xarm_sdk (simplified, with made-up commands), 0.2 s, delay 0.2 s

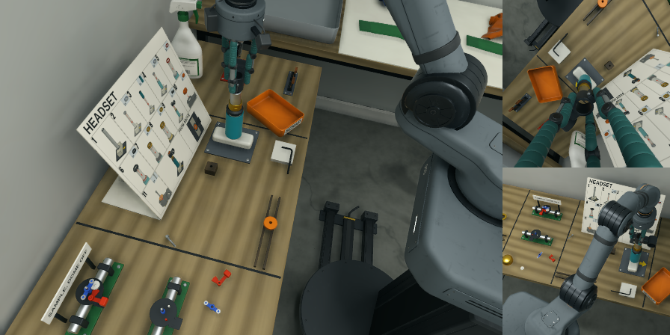R 613 -127 246, 0 0 -100, -20 98 0, 42. Base. Camera 341 475 792, 19 -56 -81, -90 -42 8
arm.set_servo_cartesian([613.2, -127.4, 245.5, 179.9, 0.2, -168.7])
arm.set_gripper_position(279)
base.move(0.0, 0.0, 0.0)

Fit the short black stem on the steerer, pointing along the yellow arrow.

arm.set_servo_cartesian([612.4, -126.5, 225.9, 180.3, 0.0, -168.7])
arm.set_gripper_position(249)
base.move(0.0, -0.1, 0.0)
